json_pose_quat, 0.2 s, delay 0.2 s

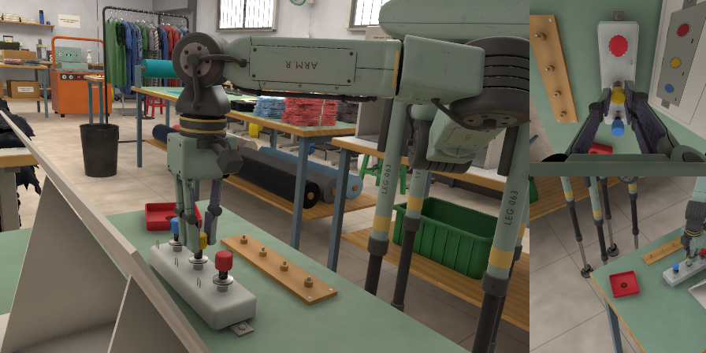R 722 -183 890, 0 0 -100, 96 -27 0, 21. Camera 1133 233 1143, -77 -58 -27, -61 79 7
{"arm": {"position": [0.722, -0.183, 0.890], "rotation": [0.000, 0.797, 0.605, 0.001], "gripper": 0.021}}

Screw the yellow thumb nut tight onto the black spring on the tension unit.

{"arm": {"rotation": [0.000, 0.921, 0.390, 0.001], "gripper": 0.015}}
